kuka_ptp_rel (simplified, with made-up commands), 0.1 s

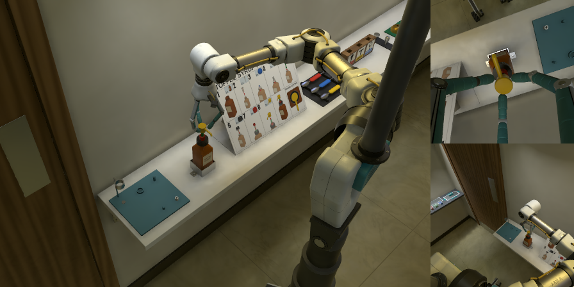R joints 80 38 -82 109 82 -92 38, 565 -115 221, 2 3 -100, 85 52 3, 33, tips 0 -22 198, 21 12 199, -20 12 199. Torso joints 511. Base. Camera -192 815 1410, 41 -55 -73, -79 -61 1

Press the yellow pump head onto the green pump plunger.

GRIP(36.5)
